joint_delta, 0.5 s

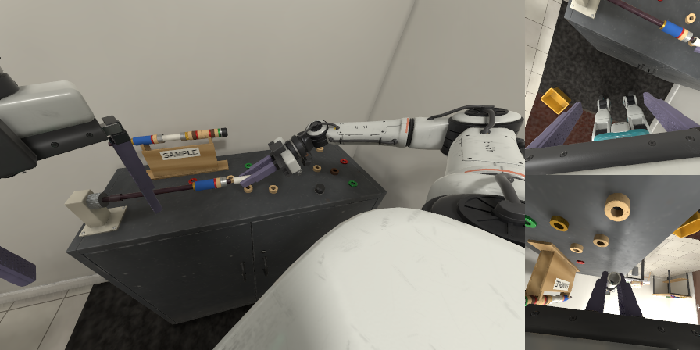R joints 75 90 -91 104 -33 43 100, 468 -309 80, 44 73 -51, -86 52 0, 20. L joints 120 14 -87 93 -60 98 -98, 372 4 249, 0 0 -100, 0 -100 0, 128. Torso joints 382. Head -44 40. Camera 131 -59 456, 54 -53 -65, -70 -72 0

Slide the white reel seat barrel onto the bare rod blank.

R500460508512461462554480 E500500
